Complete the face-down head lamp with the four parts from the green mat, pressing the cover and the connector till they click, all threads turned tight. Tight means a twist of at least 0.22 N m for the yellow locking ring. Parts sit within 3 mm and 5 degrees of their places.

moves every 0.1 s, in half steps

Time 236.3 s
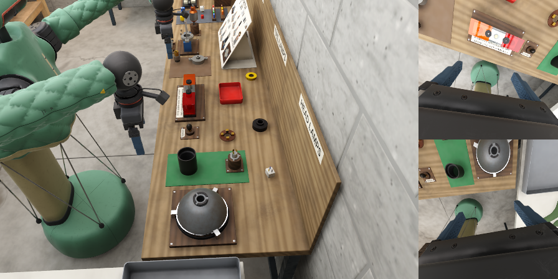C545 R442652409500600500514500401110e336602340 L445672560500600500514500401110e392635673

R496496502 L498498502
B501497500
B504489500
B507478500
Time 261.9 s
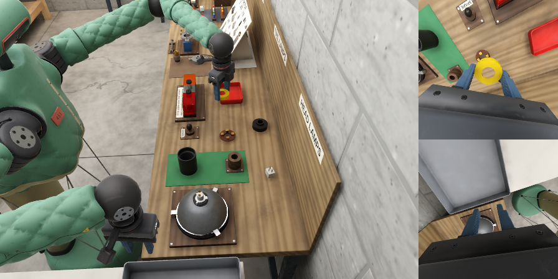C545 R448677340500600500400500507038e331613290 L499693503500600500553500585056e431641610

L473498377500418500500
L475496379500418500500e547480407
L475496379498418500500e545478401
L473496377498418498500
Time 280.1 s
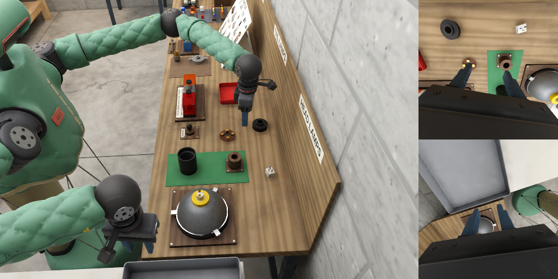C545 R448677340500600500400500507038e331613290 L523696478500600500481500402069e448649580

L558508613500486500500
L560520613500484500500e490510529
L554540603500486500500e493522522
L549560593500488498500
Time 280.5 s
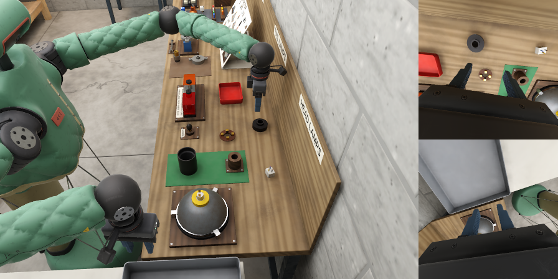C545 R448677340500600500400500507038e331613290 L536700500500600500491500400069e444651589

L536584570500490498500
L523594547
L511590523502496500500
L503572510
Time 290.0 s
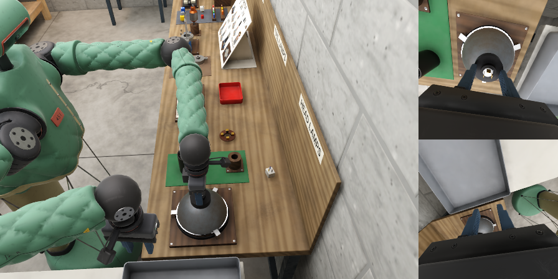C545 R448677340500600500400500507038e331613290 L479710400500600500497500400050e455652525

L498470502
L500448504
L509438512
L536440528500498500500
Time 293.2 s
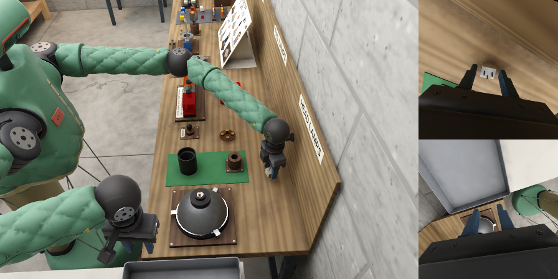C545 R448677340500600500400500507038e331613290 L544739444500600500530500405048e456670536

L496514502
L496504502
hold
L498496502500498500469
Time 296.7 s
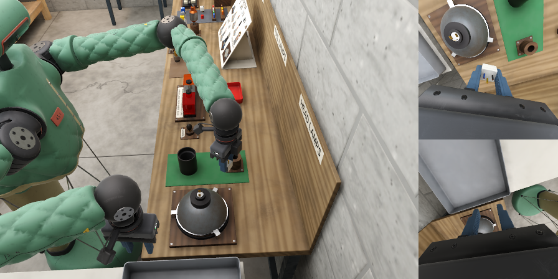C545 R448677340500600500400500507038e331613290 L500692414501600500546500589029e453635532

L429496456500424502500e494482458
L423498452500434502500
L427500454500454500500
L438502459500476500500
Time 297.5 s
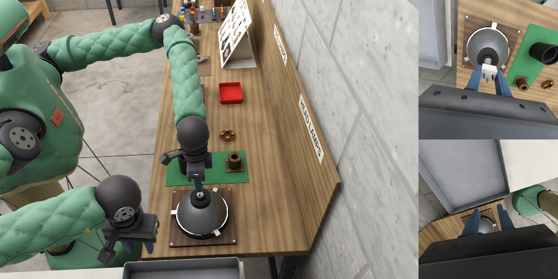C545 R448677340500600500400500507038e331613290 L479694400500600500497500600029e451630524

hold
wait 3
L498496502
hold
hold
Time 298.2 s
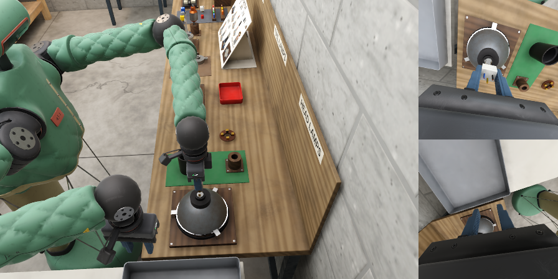C545 R448677340500600500400500507038e331613290 L479694400500600500497500600029e451630523

L498502502
L498510502
L500522502
L500530502
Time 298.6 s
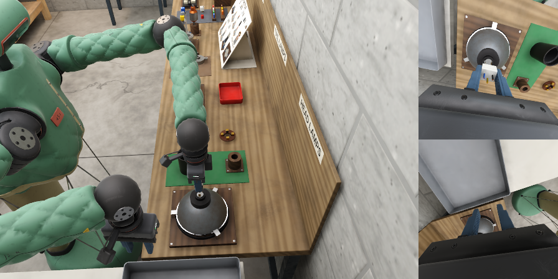C545 R448677340500600500400500507038e331613290 L479697400500600500497500600029e452631523

L500532502
L498528502
L498520502
L496514502
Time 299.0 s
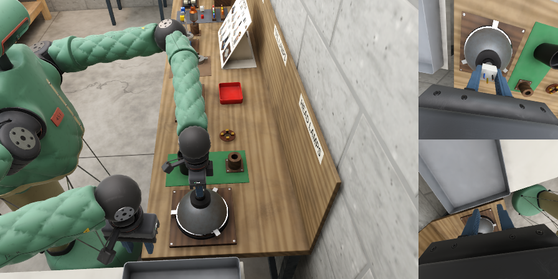C545 R448677340500600500400500507038e331613290 L480703400500600500497500600029e452634523

L496510502
L498506502
L498504502
hold
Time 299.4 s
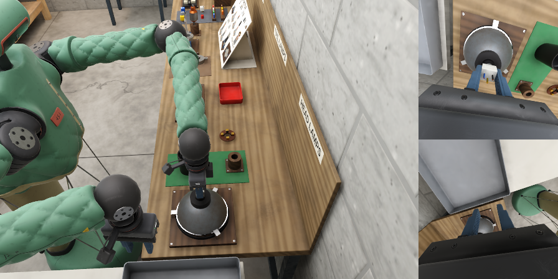C545 R447677340500600500400500507038e331613290 L480705400500600500497500600029e453635523

hold
L498510502
L498516502
L498522502
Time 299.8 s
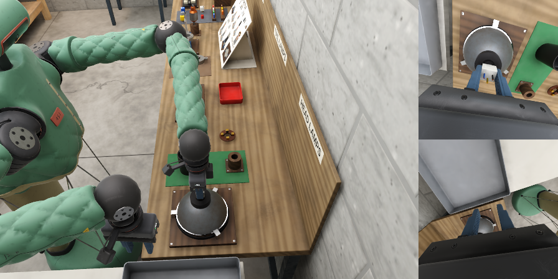C545 R447677340500600500400500507038e331613290 L480706400500600500497500600029e453636523

L498524502
L498524502
hold
hold
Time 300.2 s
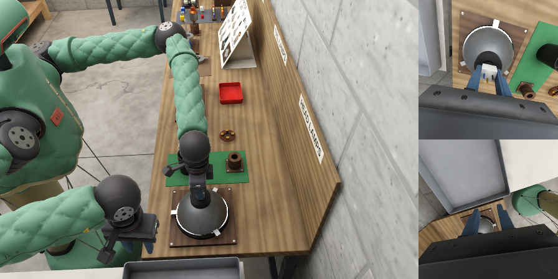C545 R447677340500600500400500507038e332613290 L480707400500600500497500600029e453637523

hold
L498504502
L498496502
L496494502
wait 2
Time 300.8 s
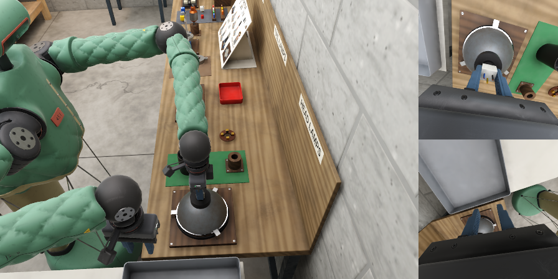C545 R448677340500600500400500507038e331613290 L480707400500600500497500600029e453636523

L498492502500500500518
hold
hold
hold
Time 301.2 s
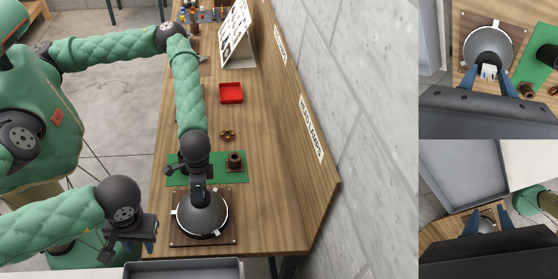C545 R448677340500600500400500507038e331613290 L480706400500600500497500600047e453636523

L496492502500500500533
L496484502
L498464502
L498440502
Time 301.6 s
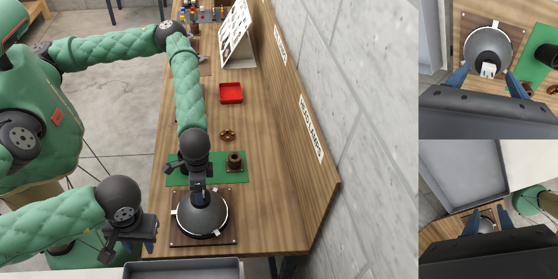C545 R448677340500600500400500507038e331613290 L480703400500600500497500600080e452634524

L500420502
L506410502
L514414501
L520430503
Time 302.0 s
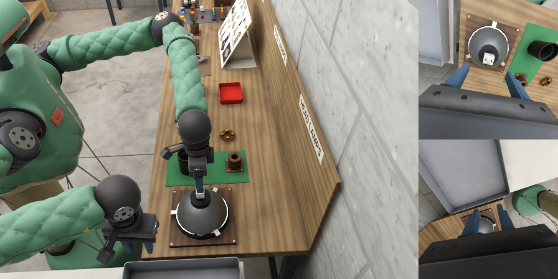C545 R447677340500600500400500507038e331613290 L481687400500600500497500600080e450627523

L518448503
L512466503
L504482502
L500490502
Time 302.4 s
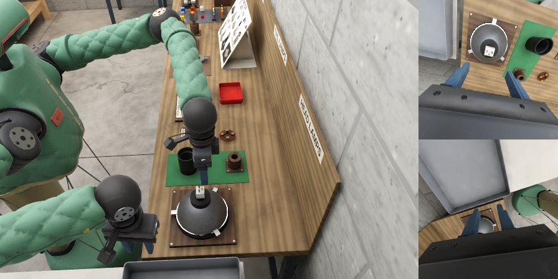C545 R448677340500600500400500507038e331613290 L485679400500600500497500600080e449624523

hold
hold
hold
hold
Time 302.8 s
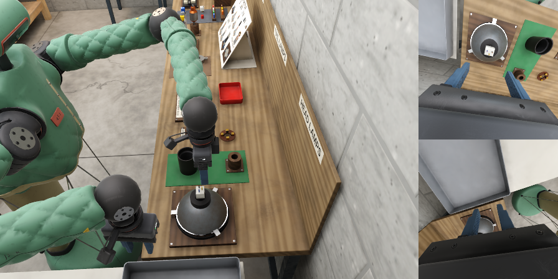C545 R448677340500600500400500507038e331613290 L485679400500600500497500600080e449623522

hold
hold
hold
hold
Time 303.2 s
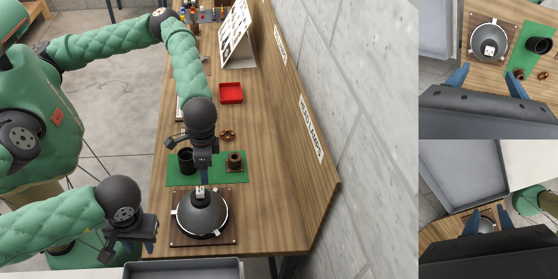C545 R448677340500600500400500507038e331613290 L485679400500600500497500600080e449623522

done
